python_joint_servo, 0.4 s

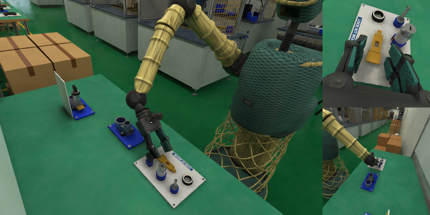R joints 131 12 20 95 -141 48 -119, 782 21 49, -8 76 -64, 100 10 -1, 47. Torso joints 508. Camera 1108 431 616, -49 -66 -57, -83 56 7
arm.servo_j([2.294, 0.205, 0.347, 1.652, -2.466, 0.830, -2.070])
arm.gripper.move(0.047)
torso.move(0.508)

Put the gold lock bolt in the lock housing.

arm.servo_j([2.276, 0.202, 0.352, 1.649, -2.460, 0.815, -2.083])
